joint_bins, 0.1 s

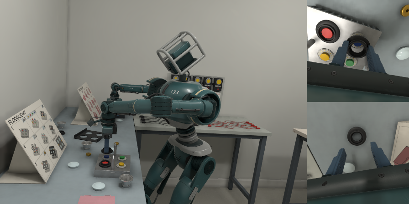R joints 102 127 -101 110 -97 91 -88, 167 -590 88, 1 0 -100, 95 -31 1, 55. L joints 97 12 -105 87 -82 77 50, 462 1 90, -1 -1 -100, -38 -92 1, 40. Torso joints 355. Base. Camera 919 1067 574, -54 -82 -20, -84 54 9

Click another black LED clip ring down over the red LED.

128 128 128 128 128 128 128 127 126 128 127 127 126 126 127 71 128 128 128 128
